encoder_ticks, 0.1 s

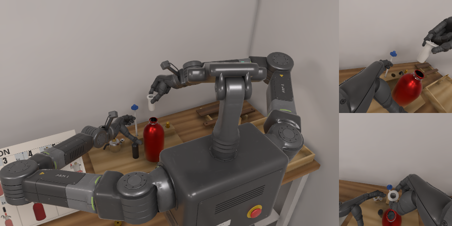R joints 105 38 -94 114 63 -57 107, 491 -13 304, 8 57 -82, 99 -13 1, 11, tips 15 28 124, 16 62 125, 7 45 62, -10 41 57, -22 42 51. L joints 81 54 -98 108 86 -13 60, 473 62 174, -14 -82 -56, -99 17 0, 96, tips 15 26 115, 21 -120 115, 4 -120 117, -13 -121 113, -28 -117 92. Torso joints 362. Base. Camera -443 359 1002, 71 -34 -61, -43 -90 1
3247,2485,973,3345,2761,1395,3267,11,15,28,124,16,62,125,7,45,62,-10,41,57,-22,42,51,2966,2666,930,3279,3032,1897,2732,96,15,26,115,21,-120,115,4,-120,117,-13,-121,113,-28,-117,92,362,0,0,2048

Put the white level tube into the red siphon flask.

3228,2487,973,3414,2699,1355,3361,0,16,39,121,17,52,122,7,45,62,-10,43,56,-21,42,51,2966,2664,931,3277,3034,1897,2731,96,15,26,114,21,-120,115,4,-120,117,-13,-122,112,-28,-117,92,362,0,0,2048
